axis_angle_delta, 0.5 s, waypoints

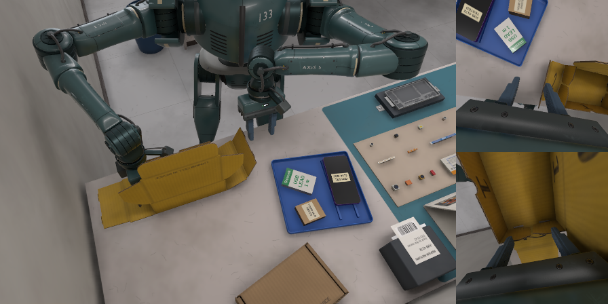R 484 -261 78, 1 0 -100, 93 36 1, 76. L 366 55 147, 26 6 -97, 34 -94 4, 50. Base. Camera 864 -18 865, -52 -2 -86, -2 100 -1

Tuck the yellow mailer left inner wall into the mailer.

right position: 0.0 -0.2 -1.4; rotation: -0.38 0.92 0.01 0.5; gripper: 7.6
left position: 0.7 0.9 -8.1; rotation: 0.19 -0.98 0.07 15.9
base: 0.0 0.0 0.0
